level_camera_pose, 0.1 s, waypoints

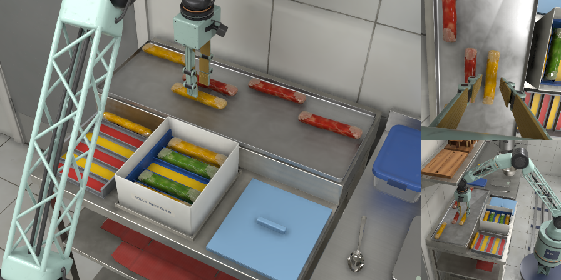R -36 1061 1357, 0 100 0, -53 0 -85, 54. Base. Camera 1209, 0 69 72, 100 0 0
R491765589500600500447500415054 B500500500

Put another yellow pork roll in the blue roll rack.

R491771589500600500447500415054
